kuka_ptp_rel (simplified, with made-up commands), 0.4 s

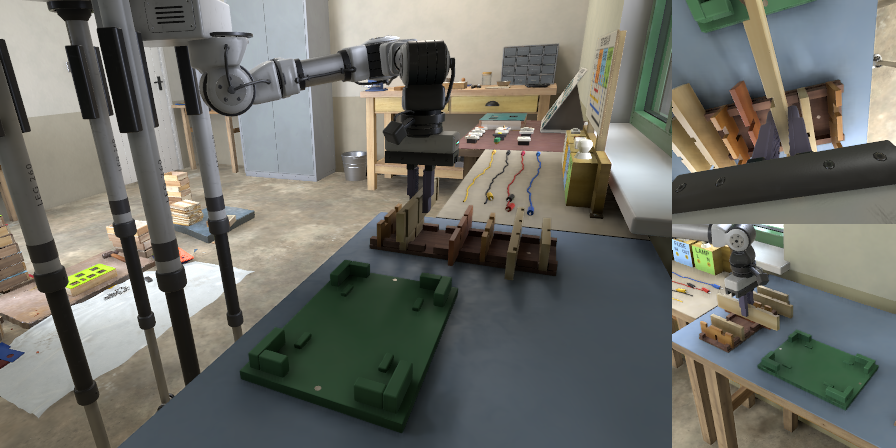R joints -25 98 90 114 83 87 24, 620 -240 97, 0 0 -100, -92 39 0, 11. Torso joints 587. Base. Camera 520 -923 320, -6 94 -35, 100 5 -4

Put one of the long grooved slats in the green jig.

PTP_REL {A1 13.01, A2 0.72, A3 0.53, A4 -0.42, A5 -0.45, A6 -0.71, A7 -12.49}
GRIP(0.0)
